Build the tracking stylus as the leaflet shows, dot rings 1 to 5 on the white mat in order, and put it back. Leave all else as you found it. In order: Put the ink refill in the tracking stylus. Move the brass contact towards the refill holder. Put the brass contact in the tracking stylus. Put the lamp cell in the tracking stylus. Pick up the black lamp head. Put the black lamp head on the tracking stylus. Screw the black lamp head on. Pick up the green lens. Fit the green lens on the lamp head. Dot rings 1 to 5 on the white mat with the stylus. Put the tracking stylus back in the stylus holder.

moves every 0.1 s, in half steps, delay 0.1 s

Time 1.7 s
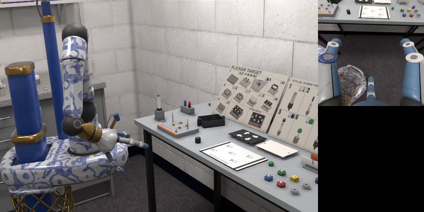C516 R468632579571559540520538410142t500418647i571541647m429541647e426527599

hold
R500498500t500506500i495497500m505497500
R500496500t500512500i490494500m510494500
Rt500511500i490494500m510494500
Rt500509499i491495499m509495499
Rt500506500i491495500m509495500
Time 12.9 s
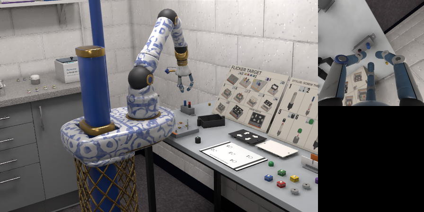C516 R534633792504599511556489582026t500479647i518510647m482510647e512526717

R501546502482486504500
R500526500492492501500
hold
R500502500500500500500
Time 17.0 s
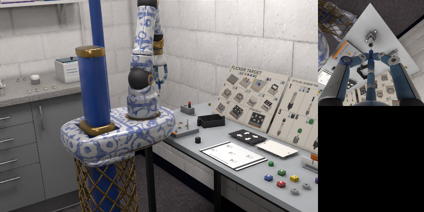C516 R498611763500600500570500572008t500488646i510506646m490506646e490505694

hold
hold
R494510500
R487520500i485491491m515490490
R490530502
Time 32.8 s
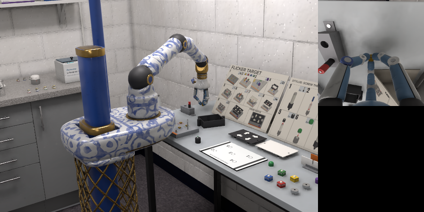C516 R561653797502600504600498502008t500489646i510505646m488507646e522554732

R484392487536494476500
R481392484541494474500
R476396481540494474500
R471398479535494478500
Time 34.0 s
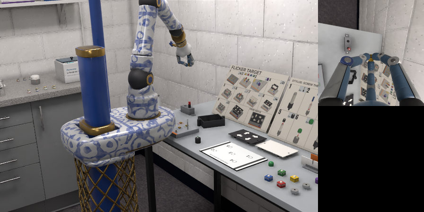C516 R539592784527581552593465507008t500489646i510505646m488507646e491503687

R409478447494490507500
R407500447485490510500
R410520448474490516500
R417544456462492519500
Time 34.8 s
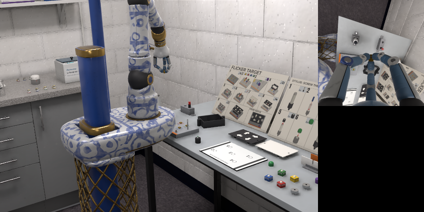C516 R505598765508596525595485527008t500489646i510505646m488507646e482501679

R477594489467496508500
R487578494479496506500
R497556497
R499528498496500501500
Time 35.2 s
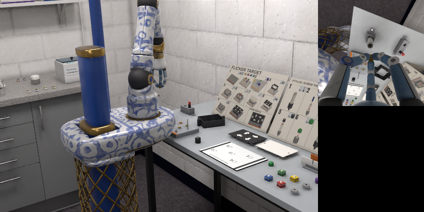C516 R499618762500600501595499532008t500489646i510505646m488507646e491506696

hold
R500500500
Ri484492491
R500500500
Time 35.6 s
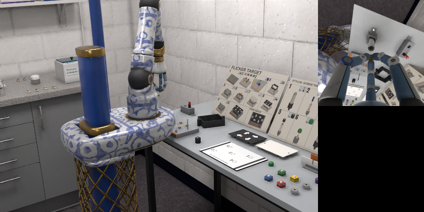C516 R499621762500600499595501532008t500489646i510505646m488507646e492507699

R500500500502500499500
hold
hold
R492506507
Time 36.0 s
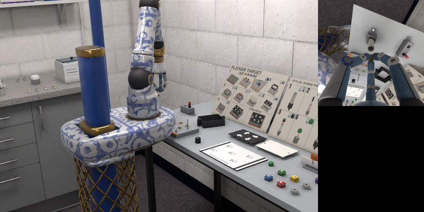C516 R499621762500600500595500532008t500489646i510506646m488507646e492507699

R486514514
R488518513
R492518507
R496518501
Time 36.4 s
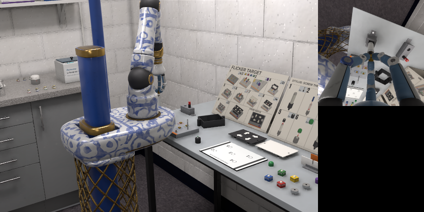C516 R497624764500600500595500532008t500489646i510506646m488507646e492509701

R500516500
R500510500
hold
hold
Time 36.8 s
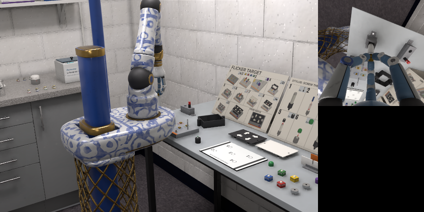C516 R496627764500600500595500532008t500489646i510506646m488507646e493510704

hold
Rt500506497i492496496m507495496
Rt500499500i499500500m501500500
Ri501500500m499500500
Rt500499500i501501500m499501500
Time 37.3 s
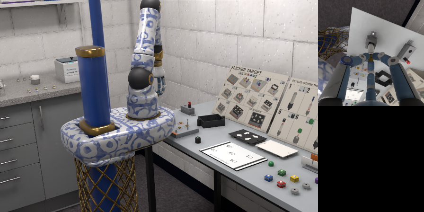C516 R496627764500600500595500532011t500487646i511506647m487507646e493510704

Rt500498499i501501499m499501499
Ri502501499m498501499
Rt500492500i507504500m493504500
Ri507504500m494503501
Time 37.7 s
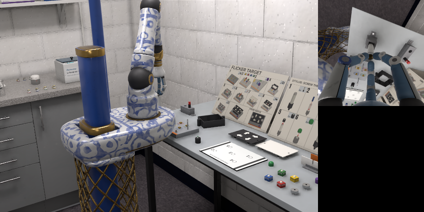C516 R496627764500600500595500532015t500485646i513507646m485509645e493510704

Rm497502501
hold
R502498499
hold
R500498500
hold
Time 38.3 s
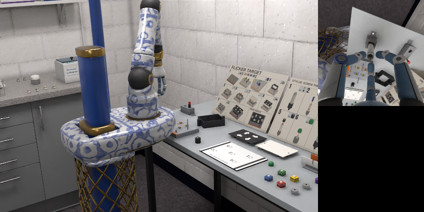C516 R496627764500600500595500532028t500478646i519511646m481511647e493510703

R508494504t500501499i498499499m502499499
R522484509502502499500t500505498i493496497m507496497
R546484519512506498500t500501500i498499499m502499499
R572490533525512493500t500505498i494496497m506496497
R592500540531518491500t500498502i503502502m497502502
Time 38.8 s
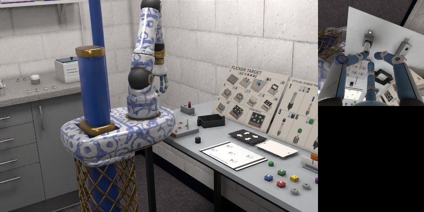C516 R501625766501600503595498530020t500481645i515509645m485509645e494509702

R597508542529520491500m497502502
R600516546515522494500
R599522548496522501500t500499500
R595534548480522510500
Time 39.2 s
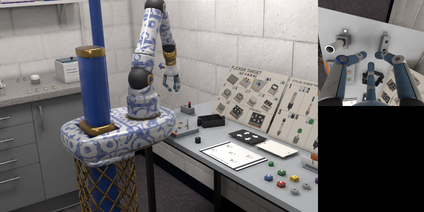C516 R521626775508598519598489516024t500480647i517510646m483510646e499511704

R586550542473518512500
R563556532476514511500
R532554518485508506500
R510538505494504502500
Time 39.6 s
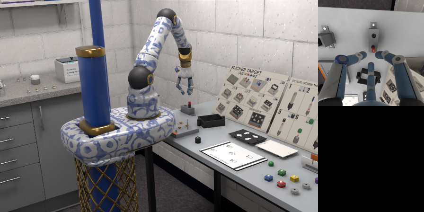C516 R538635783501600502600499504025t500479646i518510647m482510646e512527719

R503518501
hold
hold
hold
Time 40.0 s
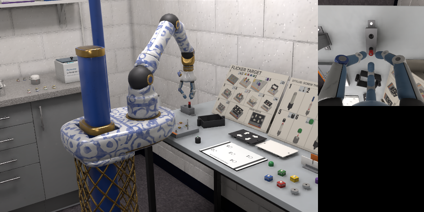C516 R540640784500600500600500502025t500479646i518510647m482510646e514532722

hold
R501514497
R502530495
R502536495
R501532497t500503500i498499500m502499500
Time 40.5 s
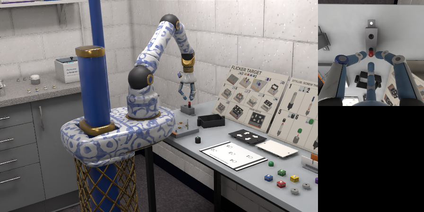C516 R540643783500600500600500502025t500479646i518510647m482510646e514533723

R500522500t500505500i496497500m504498500
R500514500t500505500
R500506500t500505500i496497500m504497500
R500502500t500505500i495498500m504497500
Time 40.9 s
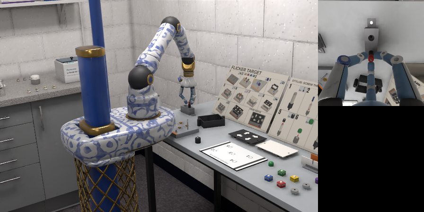C516 R540648783500600500600500502018t500484647i515508647m485509646e515535724

Rt500505500i495498500m504497500
Rt500501500i497499500m501500500
Rt500504497i494496496m506497496
Rt500509495i488493492m512493492
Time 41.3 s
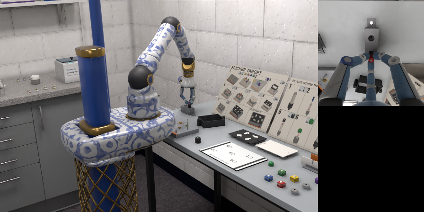C516 R540649783500600500600500502012t500487647i512507648m487507647e515535724

R500498500t500513493i484490489m517490490
R500478500m515491491
R500454500502498499500i485492491e497476480
R496432495505486496500e491456465
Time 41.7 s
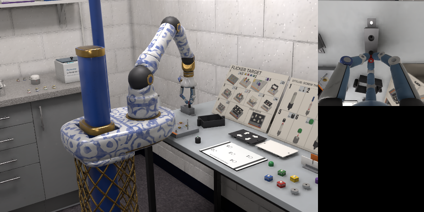C516 R540647783500600500600500502009t500488646i511506646m489506646e515534724

R489418493512470491500e484440451
R476416488520456486500e471426434
R464422479525446482500
R452430473524438478500
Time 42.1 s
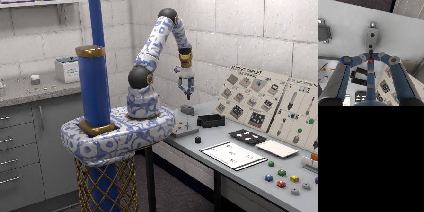C516 R538632782505599509598493521009t500488646i511506646m489506646e511522714

R442440471519432478500
R430450467506426481500
R422458463491424486500
R423468465476426494500
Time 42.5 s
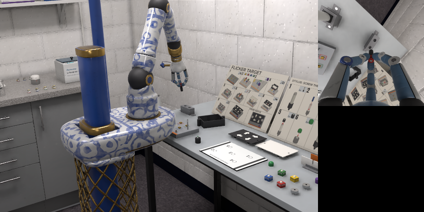C516 R526619777512596527575474561009t500488646i511506646m489506646e501509698

R424478469467434502500
R424486469463440505500
R424494469466448506500
R437500475474460505500
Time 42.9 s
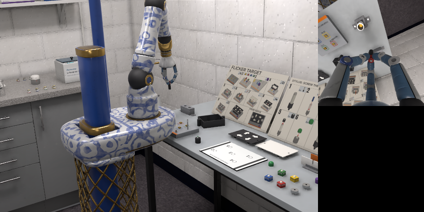C516 R510614769504599512535488593009t500488646i511506646m489506646e498507694

R454508481485474506500
R475508490
R492502495
R499500498498500501500
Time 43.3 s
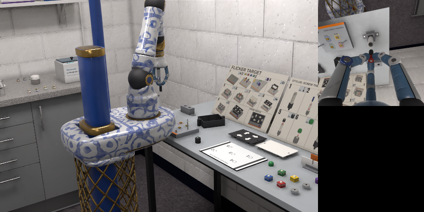C516 R499614765500600501515499599009t500488646i511506646m489506646e498508696

hold
hold
hold
R490506497
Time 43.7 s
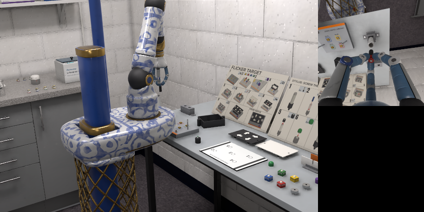C516 R499615765500600500515500599009t500488646i511506646m489506646e498508696

R485512493
R485516493
R490516495
R495518498
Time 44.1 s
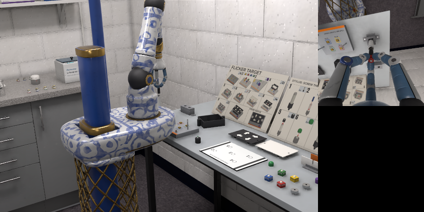C516 R497617764500600500515500599009t500488646i511506646m489506646e498508697

R499518498
R502522499i485491491
R500526500
R500530500
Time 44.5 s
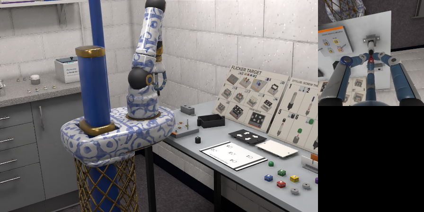C516 R496622764500600500515500599009t500488646i511506646m489506646e499509699

R499530498
R500520500
hold
hold
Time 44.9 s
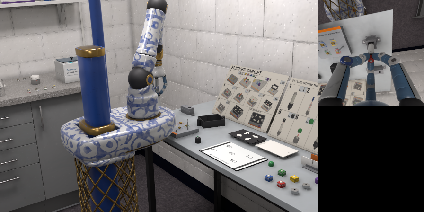C516 R496627764500600500515500599009t500488646i511506646m489506646e500511702

hold
Rt500506497i492495496m508496496
Rt500501500i499500500m501500500
Rt500499500i501500500m499500500
R500498500t500498500i501501500m499500500
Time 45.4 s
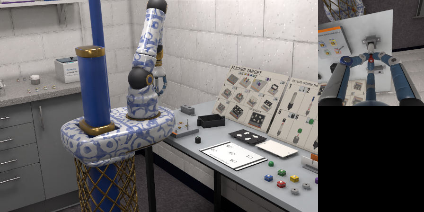C516 R496627764500600500515500599011t500487647i512506647m488507646e500511702

Rt500498499i501501499m498501499
Rt500498499i502501499
Rt500493500i506503500m494504500
Rm495503501
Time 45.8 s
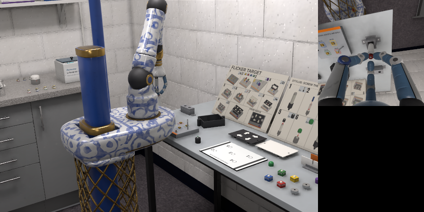C516 R496627764500600500515500599016t500484646i514508646m486508646e500511702

Ri504503501
Ri502502500
hold
Rt500499500
R504490500502500499500t500494500i505503500m495503500
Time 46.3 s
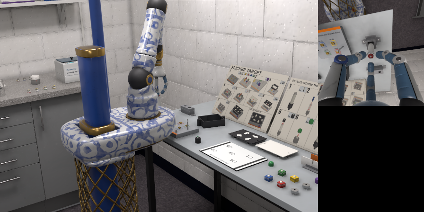C516 R496627764500600500515500599027t500479646i519511646m481510647e500511702

R512472504506500498500t500494500i505503500m494504500
R534462511515498494500
R562464522525498488500i502501500
R584474530531498486500
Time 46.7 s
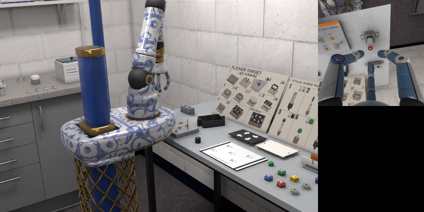C516 R501621765503600507515492599039t500473646i523514646m476514647e499509698

R595482537527498486500
R600490537520496484500
R600496539518496480500
R600500539520498480500
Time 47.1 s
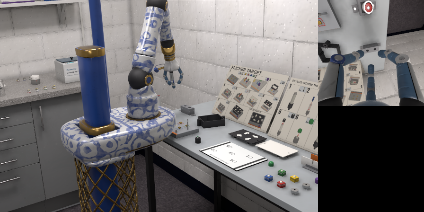C516 R522618773513596524510474596040t500473646i524514646m475514647e500508694

R600502539525498480500
R598504538525498482500
R593506536524498485500
R580508532518498487500
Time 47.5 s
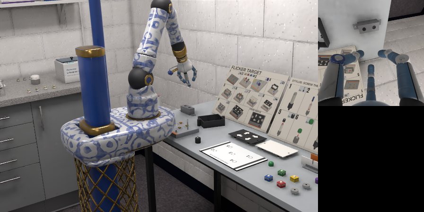C516 R542618781525589539505459591040t500472646i524514646m475514647e505510697

R564508523512498491500
R540504515507500495500
R517502506503500497500
hold
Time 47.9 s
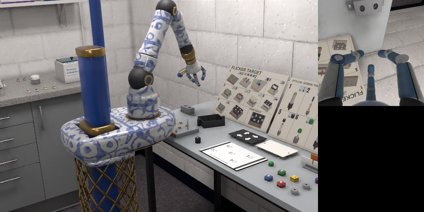C516 R554619786529584545502452588040t500472646i524514646m475514647e510514700

hold
hold
B498498500
B491493500
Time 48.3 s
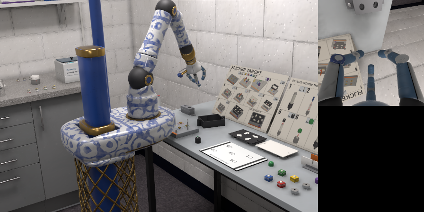C516 R554619786529584546501452588040t500472646i524514646m475514647e510514701

B481486500
B472479500
B466473500
B462470500
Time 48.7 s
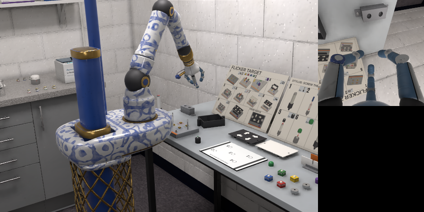C516 R550619776529584546501452588040t500473646i524514646m475514647e507514692

B461470500
B463472500
B469476500
B477482500
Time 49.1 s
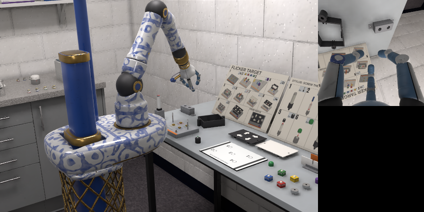C516 R543619757529584546501452588040t500472646i524514646m475514647e499514674

B487490500
hold
hold
hold
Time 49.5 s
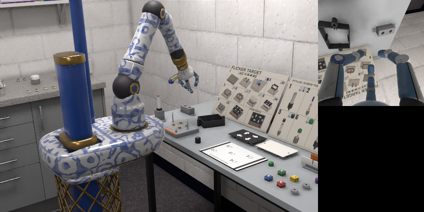C516 R541619752529584546501452588040t500473646i524514646m475514647e496514667

hold
hold
hold
R500498477498498501500
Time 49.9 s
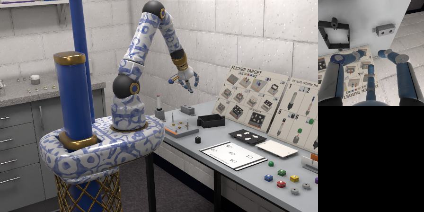C516 R541619752529584546501452588040t500472646i524514646m475514647e496514667

R500494449494498502500
R500492421491496504500
R500494404486494503500
R501496395484492504500
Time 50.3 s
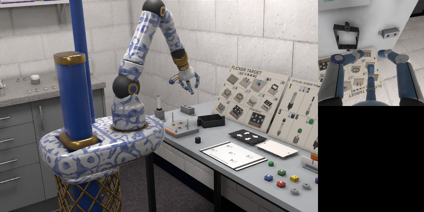C516 R541618740527586542500456590040t500472646i524514646m475514647e497511660

R500500391484492502500
R501504389486492497500
R499508389486490492500
R499514389486490490500
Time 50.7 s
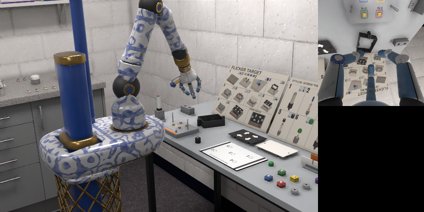C516 R540619717527590535494465594040t500472646i524514647m475514647e494506646

R500520391486492492500
R500530393482492498500
R502540397477490507500
R502554408470490518500
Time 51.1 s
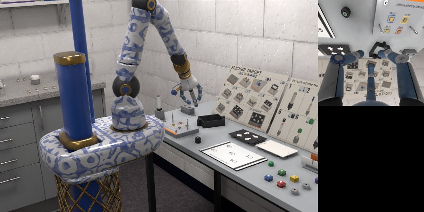C516 R540624694528592527487476596040t500472646i524514647m475514647e488503639

R503566422466492528500
R503578441467492532500
R504586460471492530500
R502574478478494521500
